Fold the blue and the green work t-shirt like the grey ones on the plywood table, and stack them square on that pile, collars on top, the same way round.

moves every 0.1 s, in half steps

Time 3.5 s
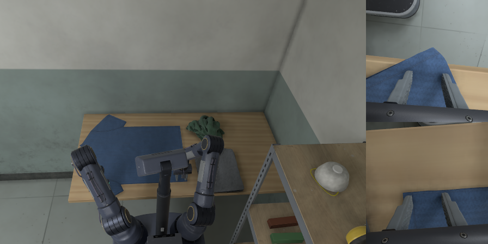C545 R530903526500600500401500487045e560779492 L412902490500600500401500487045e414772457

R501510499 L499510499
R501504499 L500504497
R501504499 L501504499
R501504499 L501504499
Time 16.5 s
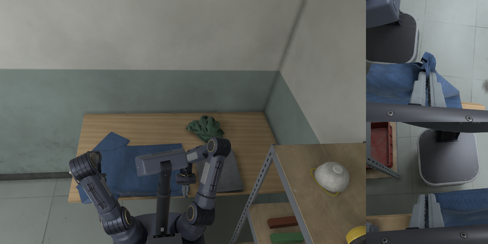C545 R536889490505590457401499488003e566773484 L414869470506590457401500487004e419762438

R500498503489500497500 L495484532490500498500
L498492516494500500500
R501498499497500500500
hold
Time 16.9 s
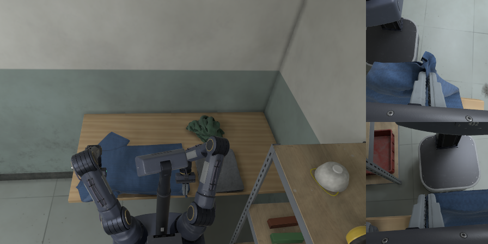C545 R536889491506588452401500488003e566775486 L414867474506588452401500487004e419763444

hold
hold
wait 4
B503500500
B514500500
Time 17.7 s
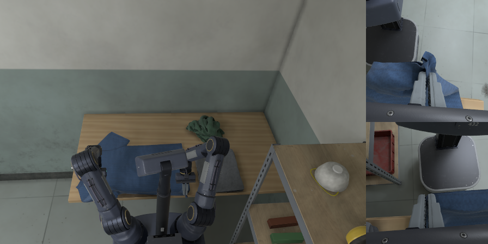C545 R536889491506588452401500488003e566775486 L414867474506588453401500487004e419763444

B530500500
B544500500
R500502506 B551500500
B554500499
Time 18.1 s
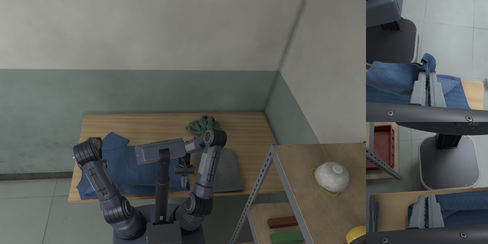C545 R534889508506588452401500488003e563775503 L412867491506588453401500487004e417763461

B546500499
B534500500
B519500500
hold
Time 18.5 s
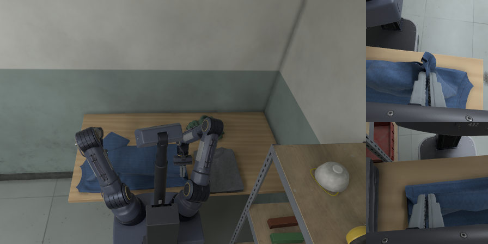C545 R532889523506587452401500488003e562775518 L410867507506588452401500487004e415763476

hold
hold
hold
hold
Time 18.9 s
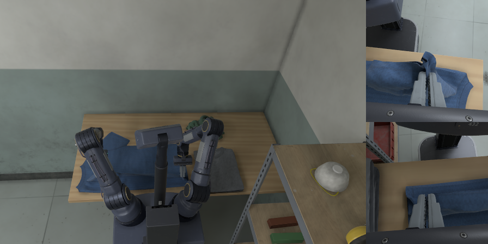C545 R532889522506588452401500488003e562775518 L410867506506588453401500487004e415763476

hold
hold
hold
hold
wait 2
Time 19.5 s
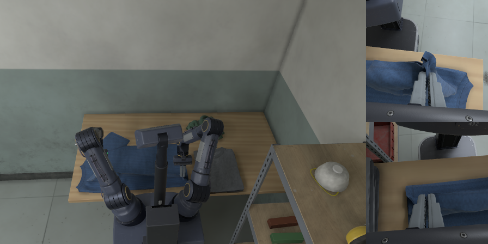C545 R532889523506587452401500488003e562775518 L410867506506588452401500487004e415763476

R501502499494500500500 L500504508494500500500
R501504499489500500500 L498512518487500498500
R500506500483500497500 L497520531483500497500
R500508500479498495500 L495526538480500497500
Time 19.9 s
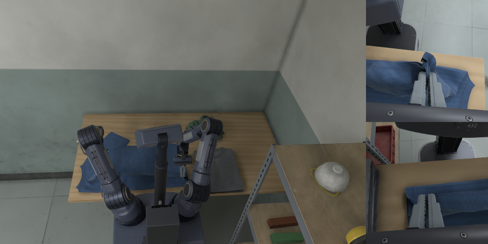C545 R532890523506583445401500488003e561778522 L409869510507584446401500487004e415767485

R501512499477498497500 L495532544477500497500
R501512499475500497500 L494540548475500497500
R501512499475500497500 L495546547475500497500
R501514499477500497500 L495548544479500498500
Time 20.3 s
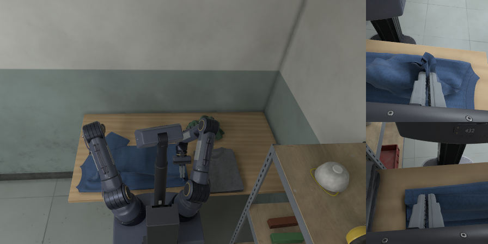C545 R532893523509572431401500487003e558787530 L408878521509572431401501487004e414782505

R503516497482500498500 L494552540482500498500
R501514499483500497500 L494554537482500498500
R501512499484500498500 L497552531486500500500
R501512499487498498500 L497550525489500500500
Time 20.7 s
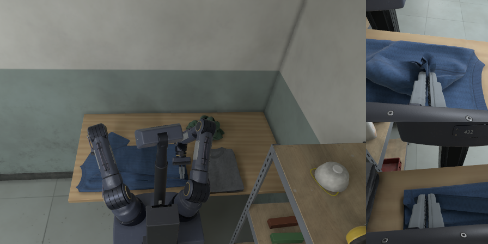C545 R532896523510562422401500488003e556795536 L407889529510562422401500487004e414799519

R501510499493498498500 L498540518493500498500
R503508500496500499500 L498530513496500499500
L500514506
L500504500
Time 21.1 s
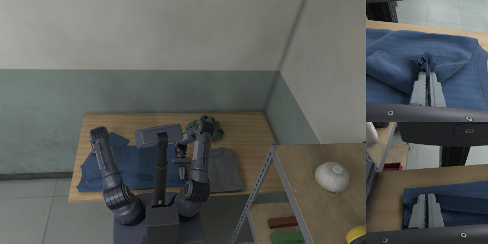C545 R532898523510558419401500488003e556798538 L406896533511558419401501487004e414809523

hold
hold
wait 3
R500500497500500500540 L500498500499500501540
R500500497500500500540 L500498500499500501540
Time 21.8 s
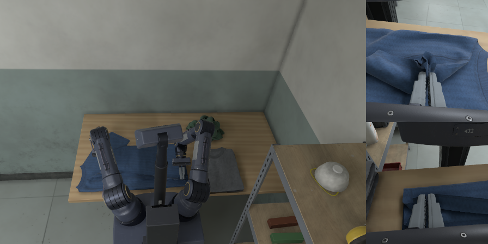C545 R532898523510558419401500488003e556798538 L406896533511558419401500487004e414809523

R501498499500500500540 L500500497500500500540
R501498499500498500540 L500500497500500500536
R501500499500498500539
R500500497500500500500 L501498499
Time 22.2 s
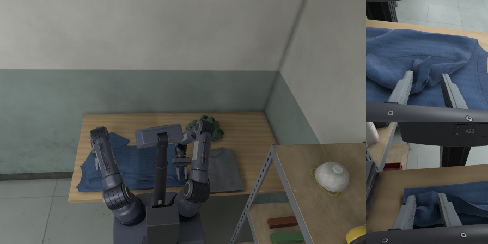C545 R532898523511558419401500487042e555799538 L406896533511558419401500487044e414809523

hold
hold
hold
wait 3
R500492506 L500492506503500500500
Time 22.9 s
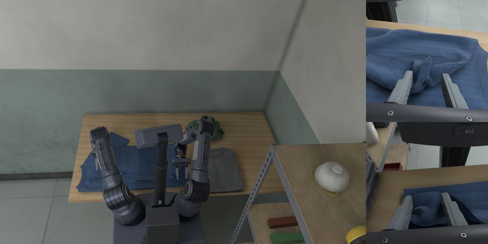C545 R532898523510558419401500487045e555798538 L406896533511558419401500487045e415809523

R498482518504500501500 L498482518504502501500
R495468532507500502500 L497468531507502502500
R494458545510500502500 L495460544510500502500
R494456559516498502500 L494454559514500503500
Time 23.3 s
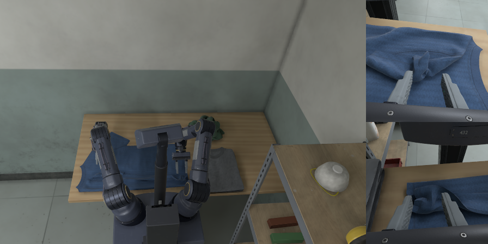C545 R531891532510563423401500487045e556795536 L405889541510563423401500487045e416808523

R492458572518498502500 L493454571520500503500
R490464576520500503500 L498456575525500503500
R490470573523500503500 L502460574528500503500
R493476568523500503500 L506466569528500503500
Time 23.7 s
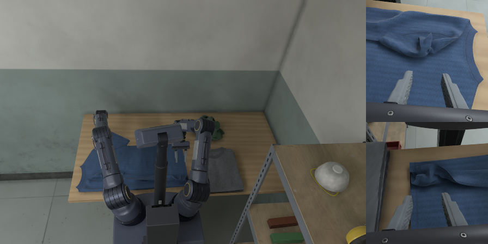C545 R529884548509574434401500487045e554791533 L405880557508576436401500487045e418806524

R492480564521500502500 L509472564530500505500
R493484562521500502500 L510476562530500505500
R494488559520500503500 L512480561530500505500
R495490558520500503500 L512486561528500503500
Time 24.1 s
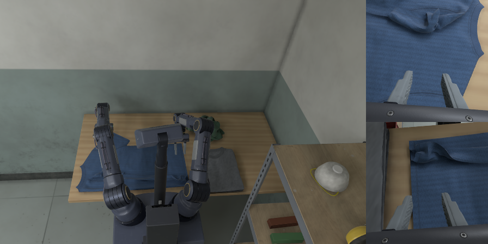C545 R527881561507583445401500487045e553790533 L407876571505588453401499487045e420804524

R494492559518500502500 L512488564528502503500
R494498559516500502500 L508496562528502503500
R493504562516500502500 L506504567531500503500
R493508562516500502500 L506512569531500503500
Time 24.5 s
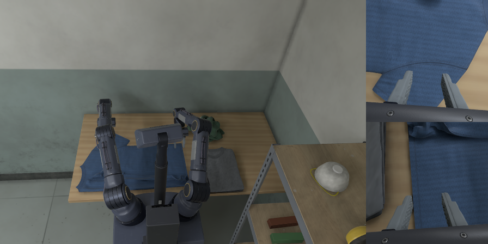C545 R526880575506589456401500487045e550793535 L408876585503596473401500488045e422805525

R492514561516500502500 L506520569530500505500
R493522562514500503500 L506532569528500503500
R493530562514500503500 L506540569528500503500
R495532558513500502500 L505544565528500503500
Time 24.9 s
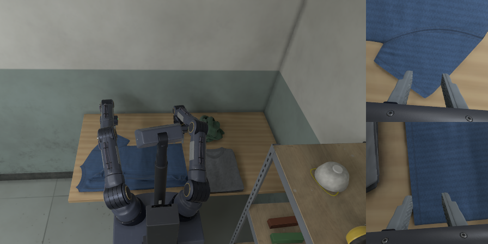C545 R524886588504593465401500487045e547801539 L409883601500600493401499488045e424811528

R495532552511500500500 L503546561527500505500
R497530542510500502500 L502542551523500503500
R495524532507500502500 L502536540518500502500
R497514520 L501520524513500502500
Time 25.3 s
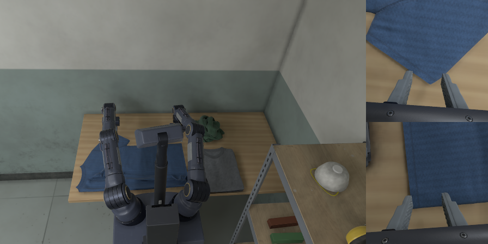C545 R523892597504595470401500487045e544810543 L410892612498600508401499488045e425818530

R498506507503500500500 L500508508
hold
hold
hold
L501498496
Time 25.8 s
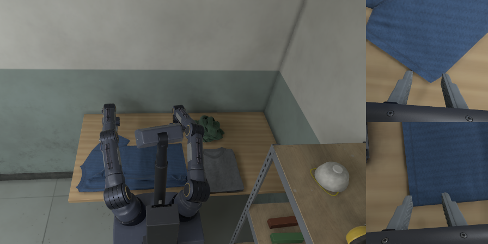C545 R523892598504595471401500487045e543812544 L410892612498600510401499488045e425819530

L502496493500500500530
L503492480
L505486462
L506478444501500499500
